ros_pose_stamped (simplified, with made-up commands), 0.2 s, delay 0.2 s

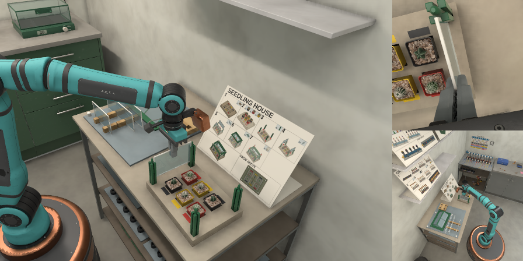R 510 -444 138, 0 0 -100, 18 98 0, 2. Base. Camera -60 -1062 865, 60 54 -60, 69 -72 4
pose: {position: {x: 0.5102, y: -0.4441, z: 0.1377}, orientation: {x: 0.091, y: 0.996, z: -0.002, w: 0.001}}
gripper: {position: 0.0023}
base: {forward: 0.0000, left: 0.0000, turn_left: 0.000}

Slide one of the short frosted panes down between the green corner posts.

pose: {position: {x: 0.5097, y: -0.4439, z: 0.1148}, orientation: {x: 0.091, y: 0.996, z: -0.003, w: 0.002}}
gripper: {position: 0.0000}
